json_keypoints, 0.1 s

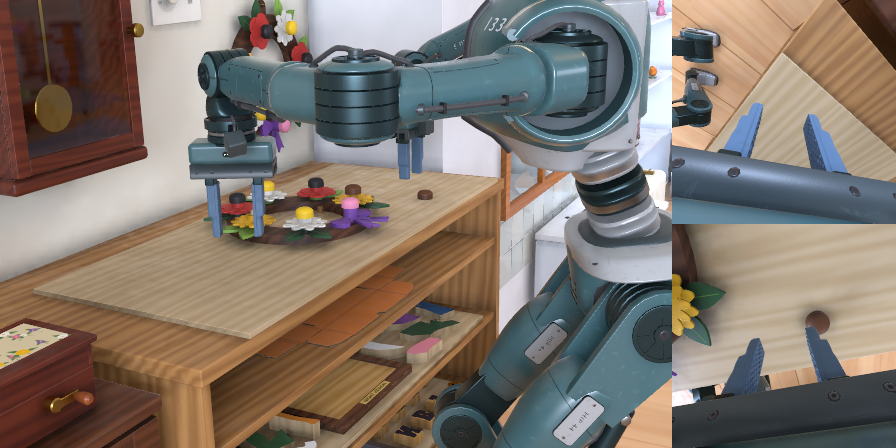R 243 -437 77, 0 0 -100, -44 -90 0, 46. L 477 181 146, 0 0 -100, 100 2 0, 46. Base. Camera 235 1350 492, 9 -96 -28, -100 -8 -4
{"right": {"points": [242.2, -437.0, 197.2, 257.2, -407.2, 77.3, 228.3, -466.9, 77.2]}, "left": {"points": [476.6, 181.4, 265.5, 509.4, 181.6, 145.5, 443.8, 180.3, 145.5]}, "base": [0.0, 0.0, 0.000]}

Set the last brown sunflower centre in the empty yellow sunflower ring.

{"right": {"points": [219.3, -467.5, 181.5, 234.0, -437.9, 61.4, 205.0, -497.7, 61.5]}, "left": {"points": [476.7, 181.4, 265.4, 509.5, 181.6, 145.4, 443.9, 180.3, 145.4]}, "base": [-0.1, -0.1, 0.000]}
